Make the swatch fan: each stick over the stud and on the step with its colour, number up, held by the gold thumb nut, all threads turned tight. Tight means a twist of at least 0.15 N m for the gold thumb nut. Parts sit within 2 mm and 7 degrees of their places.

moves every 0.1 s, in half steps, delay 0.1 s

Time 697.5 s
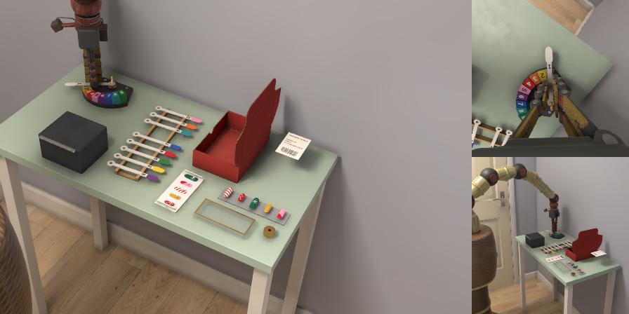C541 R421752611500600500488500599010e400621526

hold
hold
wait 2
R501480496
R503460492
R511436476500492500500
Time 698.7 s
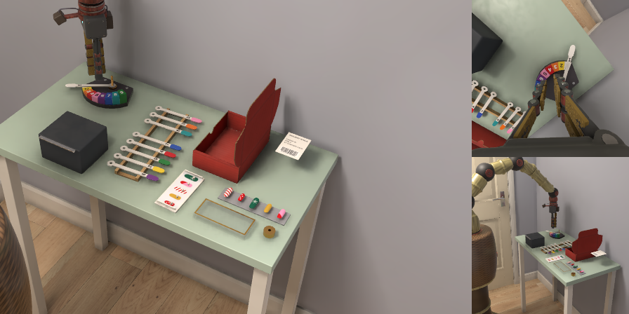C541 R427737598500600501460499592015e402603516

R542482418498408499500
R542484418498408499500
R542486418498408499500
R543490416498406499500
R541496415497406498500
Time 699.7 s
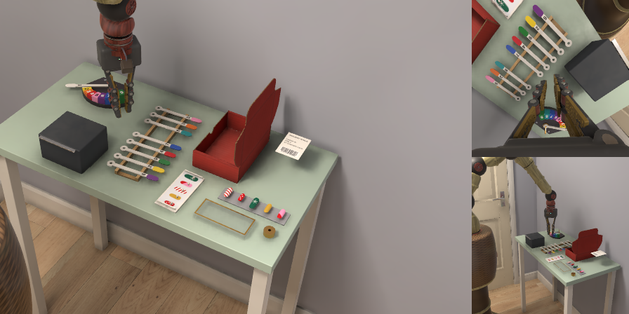C541 R448733556500600501411500455015e413586493

R532522418498418499500
R530532424498430499500
R524546442498452499500
R517550463500472500500
R508544481500486500500
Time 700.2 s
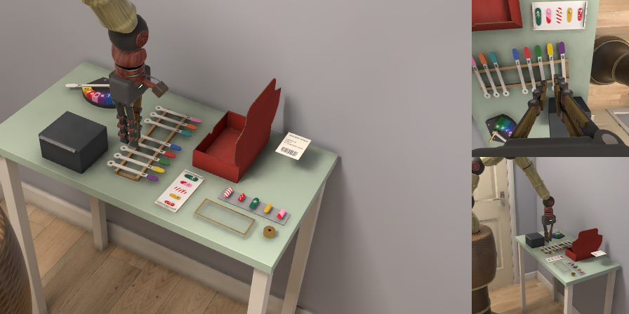C541 R456740537500600500456500410015e419586487

R503528492
R499512497
hold
hold
hold
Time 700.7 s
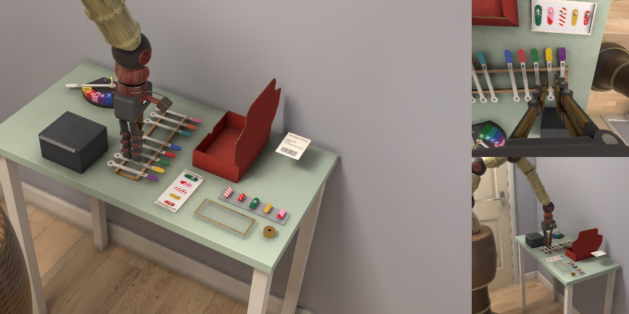C541 R457748535500600500461500408015e422590489

R499498497
hold
R498498499
R500498500
hold
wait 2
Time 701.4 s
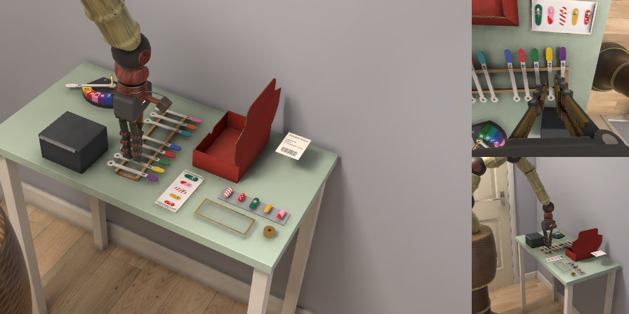C541 R457748535500600500461500408015e422590489

R499510497
R501524498
R501530498
R500522500
R498510499
hold
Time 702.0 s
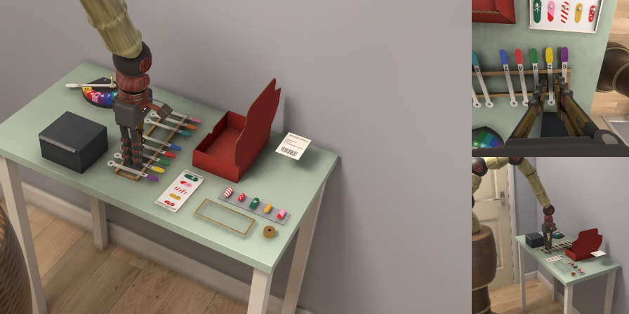C541 R457754536499600500461500408015e424594491

hold
R501496498
hold
hold
hold
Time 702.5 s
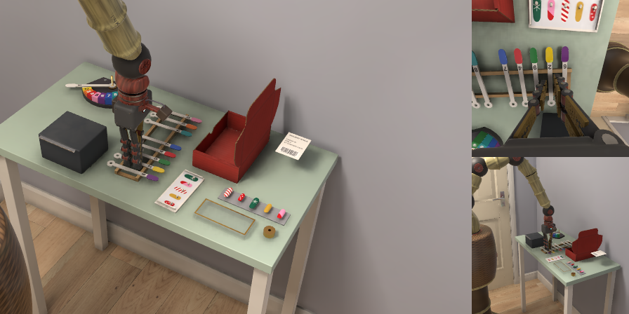C541 R457754536500600500461500408015e424594491

R501496498
hold
hold
hold
R499496497500500500484
hold
hold
R501498498
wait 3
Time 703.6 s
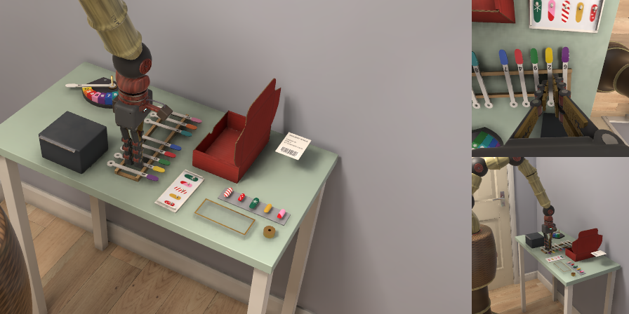C541 R457754536500600500461500408009e424594491

hold
hold
hold
hold
hold
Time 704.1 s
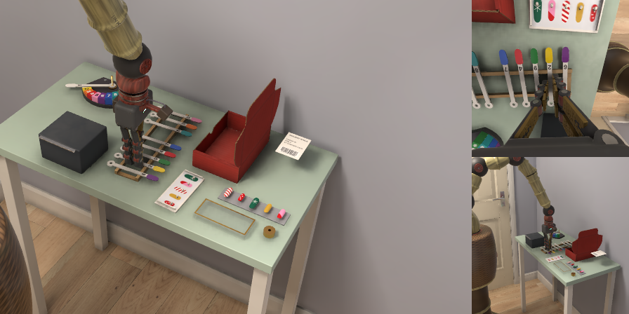C541 R457754536500600500461500408008e424594491

R499480497
R499458502
R503430517501510498500
R505416537500524500500
R502418563499552502500
R493428584499576502500
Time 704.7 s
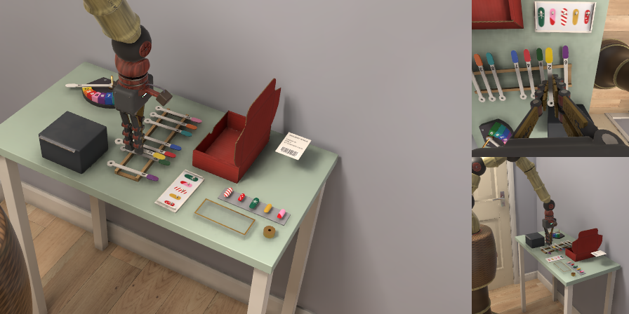C541 R458743539500600501454501411008e420588489

R476444592500590500500
R460456591502594501500
R446468586502596501500
R441476586502596501500
R441484586502596501500
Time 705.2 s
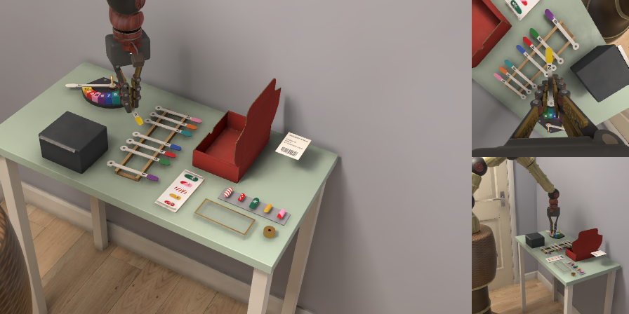C541 R451730562500600499406500466008e413586495

R441492586502596501500
R443500587502596501500
R441506586503594499500
R443510587504594501500
R444514585504594501500
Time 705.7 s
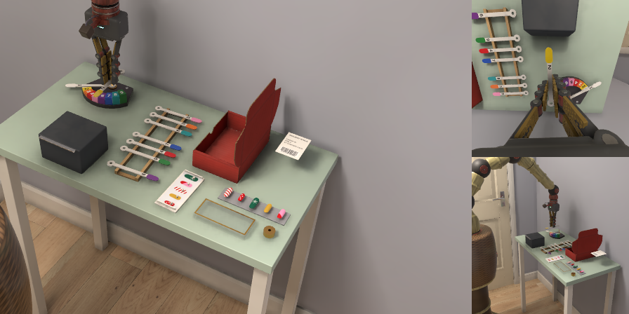C541 R436729585501600499412501547008e406594507

R446522582503584502500
R451532575502570501500
R462540559502548501500
R474544540502528501500
R488540518503514499500
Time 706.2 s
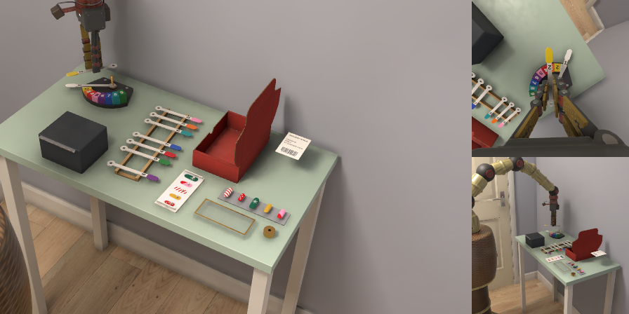C541 R423736605500600499459501591008e400608520

R495528504
R499514497
R501502496
hold
hold
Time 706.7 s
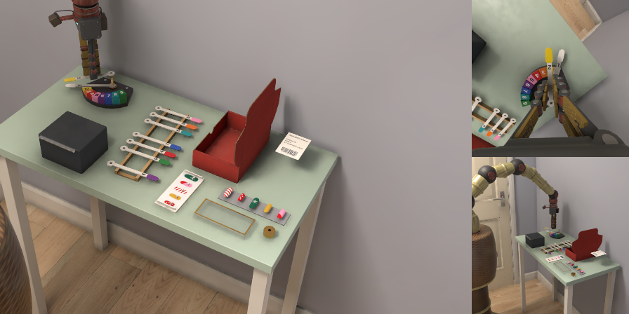C541 R421743608501600500465501594008e399613523

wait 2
R502498497
R502502497
R501504498
R499502497
R499500497
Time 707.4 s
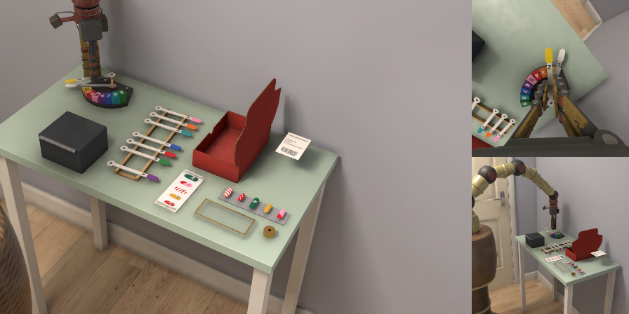C541 R421745608501600499465501594008e399614523

R501500496
R501500498
R501500498
R499502497
R501506496
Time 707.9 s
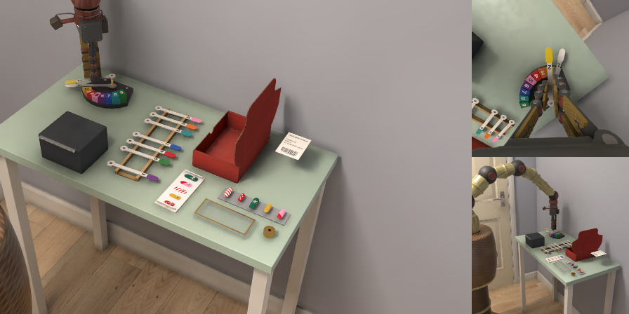C541 R421746608501600500465501594008e400615524

R501508496
R499508497
R499508497
R499508497
R501508496
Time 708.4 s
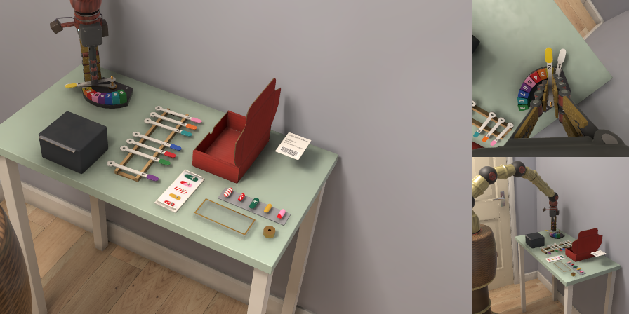C541 R421748608501600500465501594008e400617524

R501506496
R501506496
R501506498
hold
R501498498502500501500
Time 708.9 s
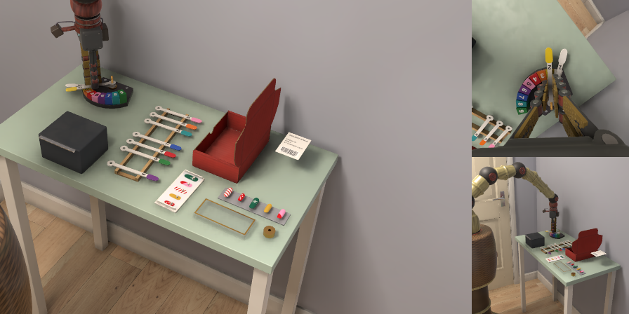C541 R421751608501600499465501594008e400618525

hold
hold
R499496497
hold
R498496496
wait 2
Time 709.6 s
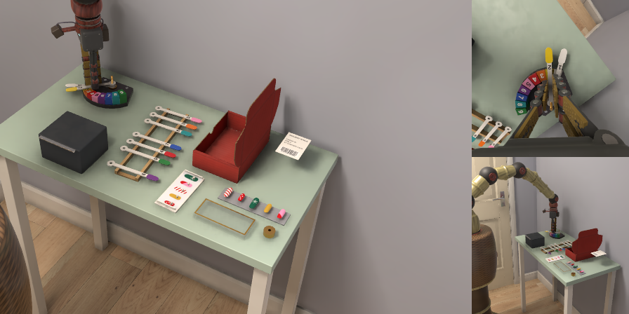C541 R421751608500600500465500594008e400618525

hold
R499496497500500500510
R499496497500500500507
hold
hold
hold
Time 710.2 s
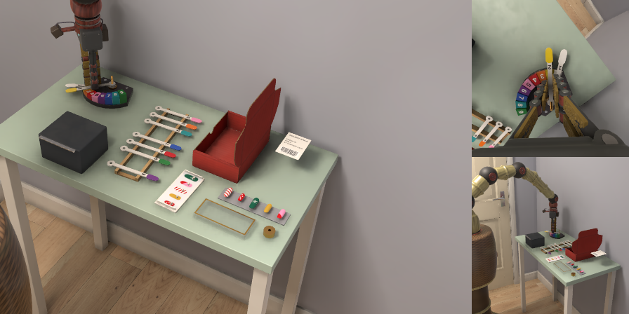C541 R421751608500600500465500594013e400618525

hold
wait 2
R502480497
R503460495500498500500
R518436488500488500500
R534426477500472500500
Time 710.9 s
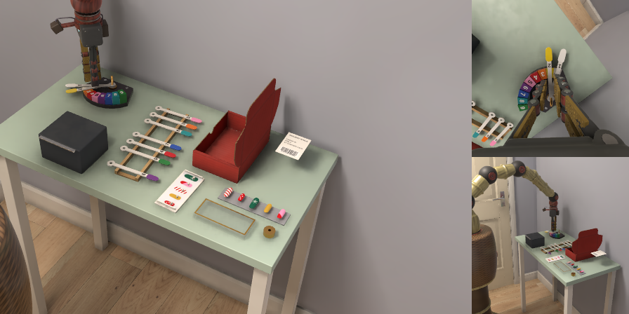C541 R421747608500600500464500593015e400616524

R554430468500446500500
R564446461500424500500
R568464458498412499500
R567472460498408499500
R568478461498408499500
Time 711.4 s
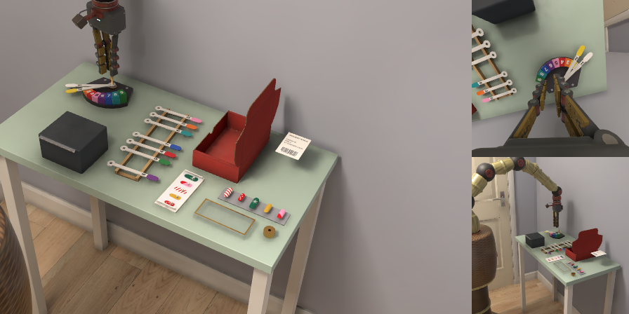C541 R436733599500600501419500559015e406605516

R568482458498408499500
R570488459498408499500
R570494459498408499500
R570502459500408500500
R568508461501408498500
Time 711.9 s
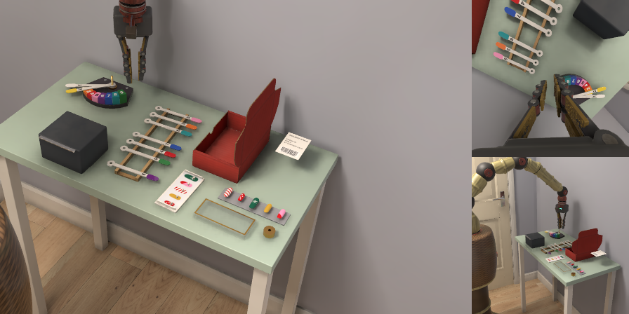C541 R453731590500600500402500482015e414602511

R568514461501408498500
R565522463499410497500
R561530466499416497500
R553536470499428497500
R541544474500446500500
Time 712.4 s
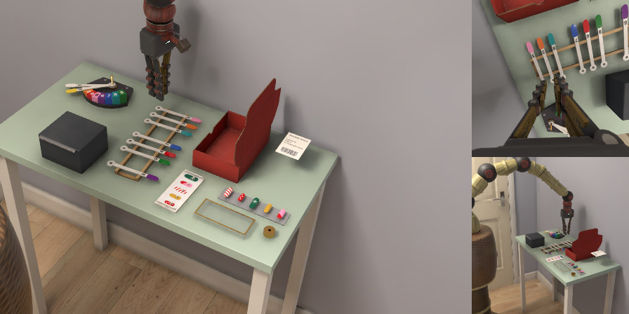C541 R470737581500600500442500419015e424605507

R529548481500464500500
R518542488501482498500
R506528494501494498500
R499512497
hold
